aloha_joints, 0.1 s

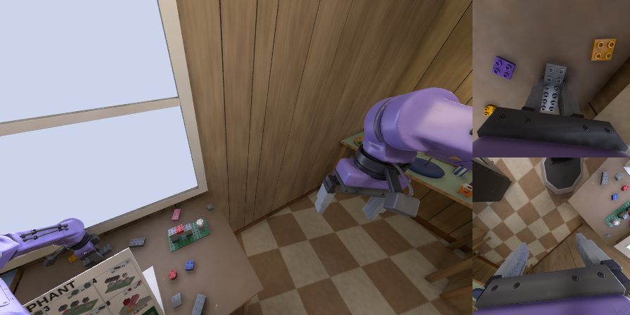R joints 153 54 60 118 -10 -118 96, 373 -201 489, 0 0 -100, 0 100 0, 94. L joints 99 75 22 63 -38 -47 -58, 341 668 17, 0 0 -100, 62 79 0, 31. Torso joints 825. Base. Camera 136 12 794, 78 10 -61, 13 -99 0
[1.722, 1.316, 0.375, 1.107, -0.655, -0.828, -1.016, 0.33, 2.663, 0.939, 1.049, 2.058, -0.172, -2.057, 1.678, 1.00, 0.825, 0.000, 0.000, 0.000]

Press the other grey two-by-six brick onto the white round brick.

[1.717, 1.313, 0.377, 1.104, -0.650, -0.828, -1.018, 0.21, 2.662, 0.938, 1.049, 2.057, -0.172, -2.056, 1.678, 1.00, 0.825, 0.000, 0.000, 0.000]
